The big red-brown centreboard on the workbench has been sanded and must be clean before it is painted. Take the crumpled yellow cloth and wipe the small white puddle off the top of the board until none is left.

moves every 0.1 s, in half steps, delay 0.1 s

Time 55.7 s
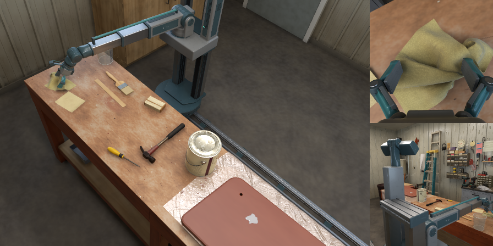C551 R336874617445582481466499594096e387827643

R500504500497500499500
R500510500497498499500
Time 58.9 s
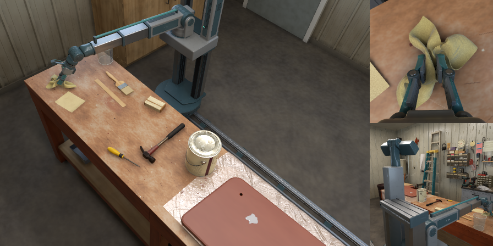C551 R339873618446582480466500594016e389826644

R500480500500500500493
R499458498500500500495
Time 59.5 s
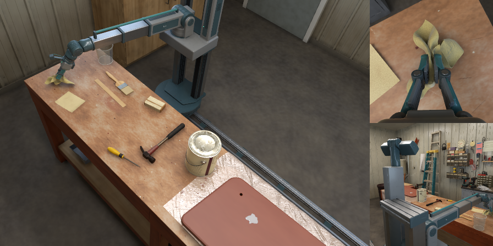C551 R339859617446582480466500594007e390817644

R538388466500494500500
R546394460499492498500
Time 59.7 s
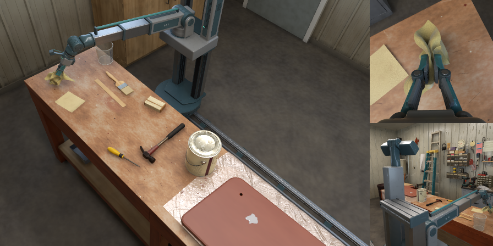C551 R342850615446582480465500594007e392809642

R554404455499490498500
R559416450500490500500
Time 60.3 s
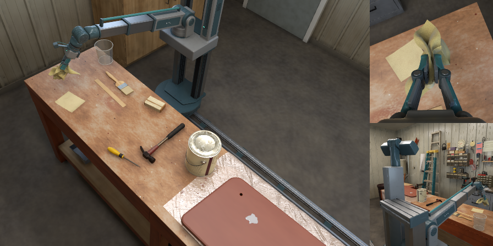C551 R355829604448582475458500591007e402788634

hold
hold
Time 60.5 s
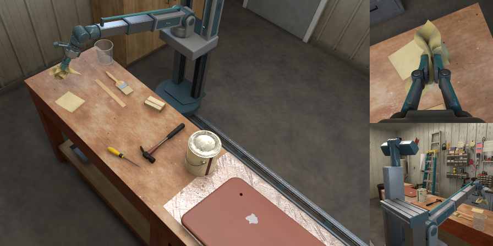C551 R356828603448582475457500590007e403787634

hold
hold
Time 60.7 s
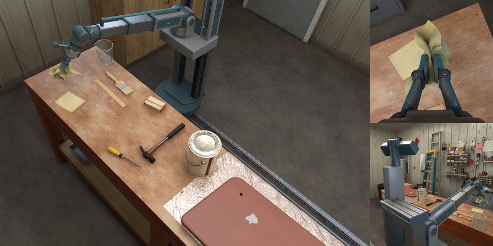C551 R356828603448582475457500590007e403787634

hold
hold
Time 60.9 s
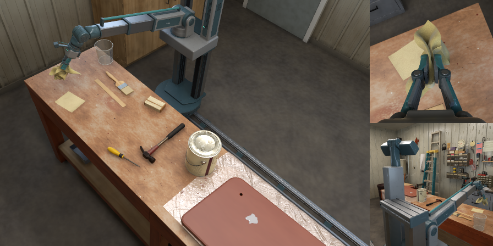C551 R356828603448582475457501590007e403787634

hold
B500502500
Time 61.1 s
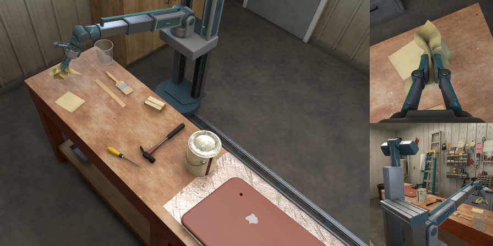C551 R356828603448582475457501590007e403787634

B500508500
B500517500
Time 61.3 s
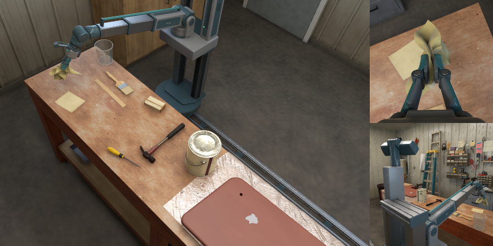C551 R356828603448582475457501590007e403787634

B500526500
B500534500
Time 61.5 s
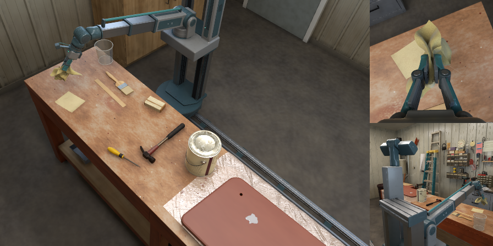C551 R359828600449582475457501590007e406787631

B500542501
B500548501
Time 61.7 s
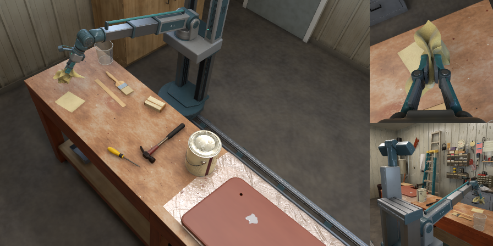C551 R365828594449582475457501590007e411787626

B500554501
B500559500
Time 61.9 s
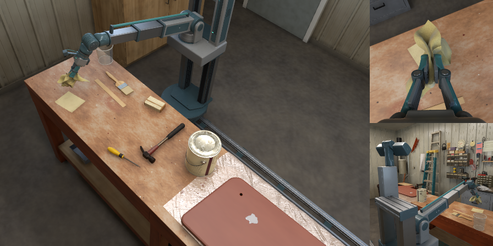C551 R373828586449582475457501590007e418787619

B500564500
B500567501
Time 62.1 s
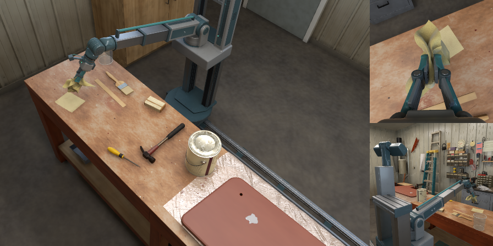C551 R382828577449582475457501590007e427787610

B501569501
B501570501
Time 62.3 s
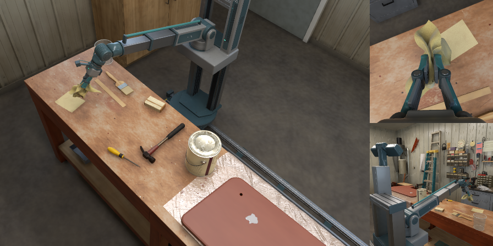C551 R393828566449582475457501590007e438787599

B500570500
B500569500
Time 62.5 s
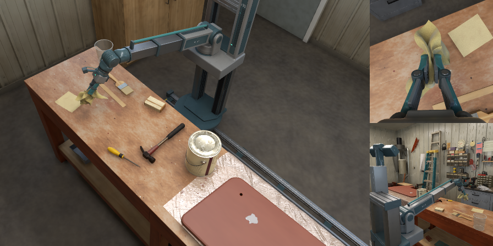C551 R404828554449582475457500590007e449787588

B500568501
B500565501
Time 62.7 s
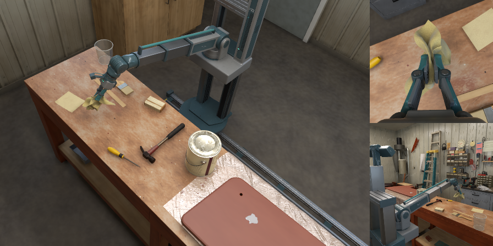C551 R415828544449582475457500590007e459787578

B501561501
B501556500
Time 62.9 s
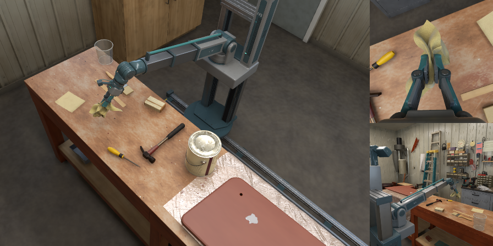C551 R425828534448582475457500590007e470787567

B500550500
B500543500
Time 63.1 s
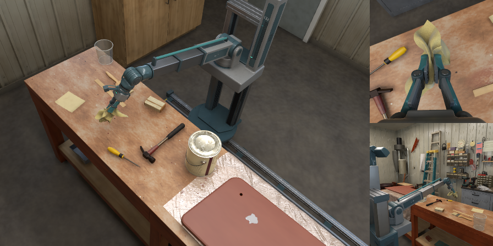C551 R432828527449582475457500590007e479787558

B501536501
B500529501
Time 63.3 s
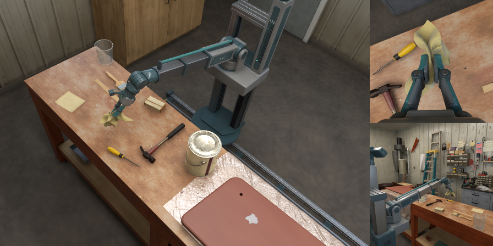C551 R439828520448582475457500590007e486787551

B500521500
B501512500
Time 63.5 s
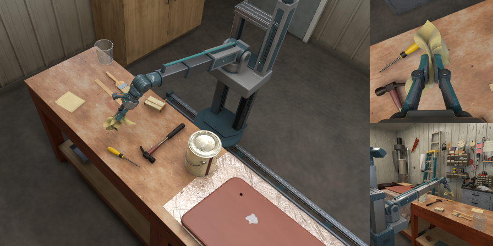C551 R445828514449582475457500590007e491787546

hold
hold
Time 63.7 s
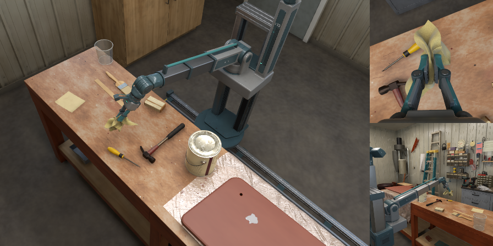C551 R446828513449582475457500590007e493787544

hold
hold
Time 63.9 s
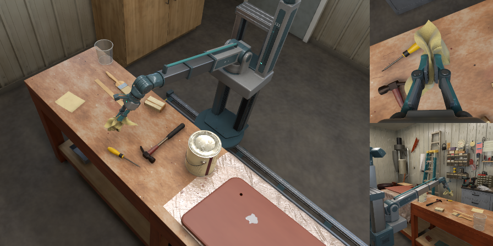C551 R446828513449582475457501590007e493787544

hold
hold
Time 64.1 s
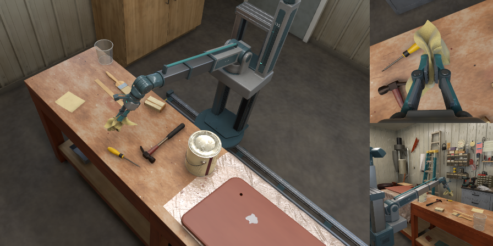C551 R446828513449582475456501590007e493787544

hold
hold
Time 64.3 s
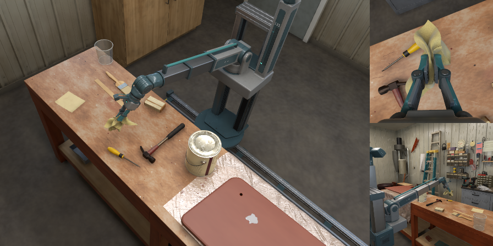C551 R446828513449582475456501590007e493787544

hold
R518490486500496500500
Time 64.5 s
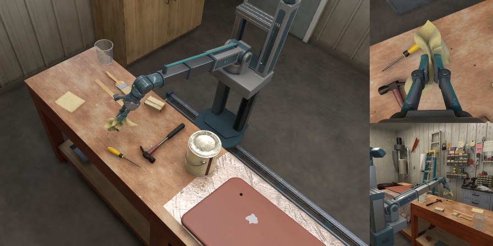C551 R446828513449582475456501590007e493787544

R539478468500492500500
R565466449500488500500
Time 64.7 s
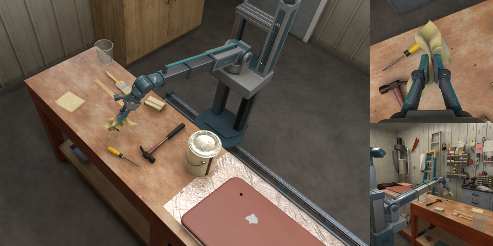C551 R447827512449582474455501590007e493787544

R582456437500486500500
R591452429500484500500
